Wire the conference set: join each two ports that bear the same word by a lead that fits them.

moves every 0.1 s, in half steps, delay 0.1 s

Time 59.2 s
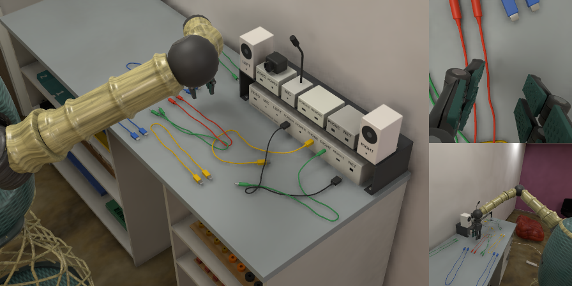C543 R474818651498600506594499535046e479709536

R439534551498446500500e498528563
R461542533500460500500e502530546
R484538513500476500500e504524524
R496526503500488500500e504516510
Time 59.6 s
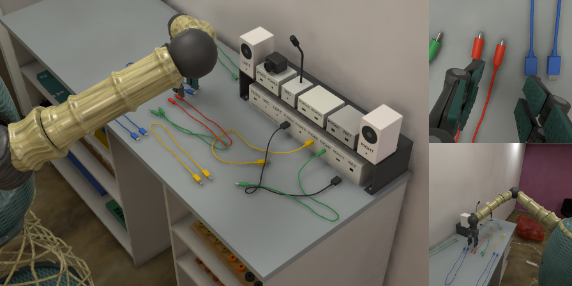C543 R463825661497600504575500566046e478714551

R500510500e504510499
Re502502498
hold
hold
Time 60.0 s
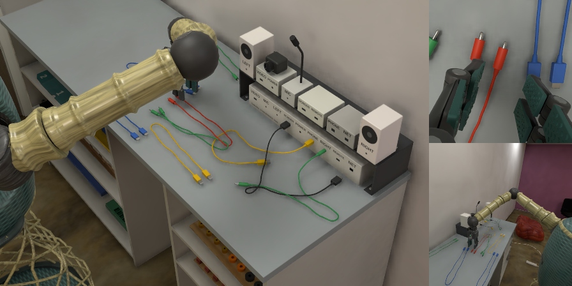C543 R463827661497600503573500568046e479716552

R495514497500502500475
R493528493
R493532495
R497528496502502498500
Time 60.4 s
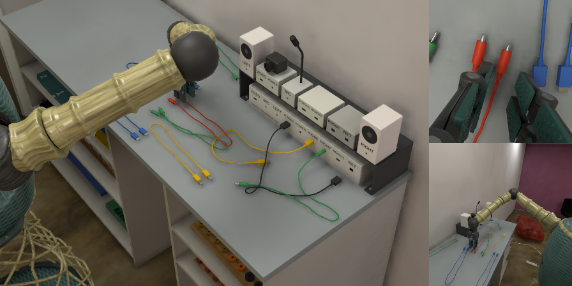C543 R462831660496600504574500567021e479717552

R500524498e505514503
R500518500500500500500
R500510500
hold
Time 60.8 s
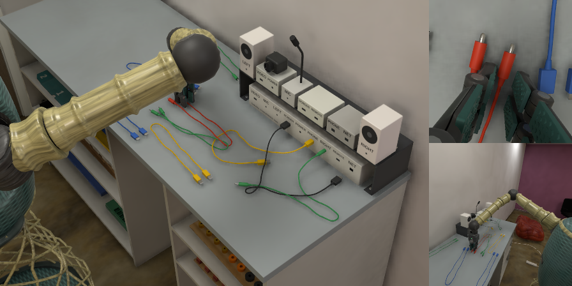C543 R462835660497600504574500567021e480720553

hold
R500504500500500500479
hold
hold
hold
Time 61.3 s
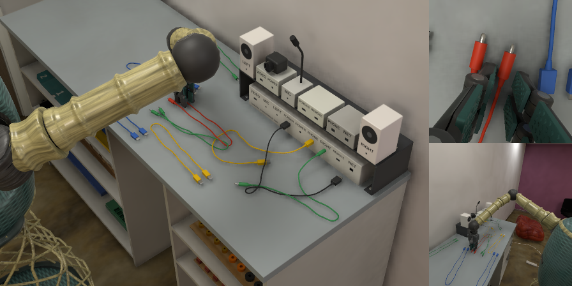C543 R462835660497600503574500567021e480719554

hold
hold
R500504500502500500500
hold
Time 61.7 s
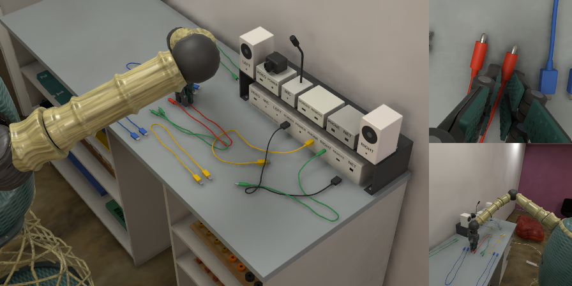C543 R462835660497600503574500567011e480720554

hold
hold
R502486500
R505470493500504500500
R521458466500520502500
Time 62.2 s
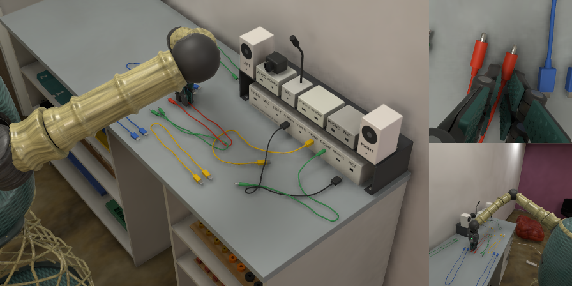C543 R462834659497600504575499567011e480719553

R539456439502536502500e506470424
R553458416502548502500e508472401
R562462407500554502500e505474394
R566466406500556502500e501476394
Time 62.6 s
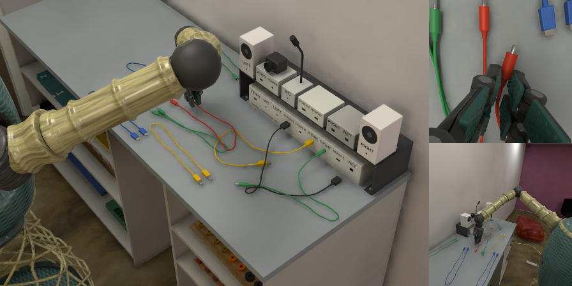C543 R471825645498600506591499543011e480713538

R568474406500556500500e497482397
R574482407500556500500e496488401
R578488408500556500500e495496406
R581492412500554500500e494500412
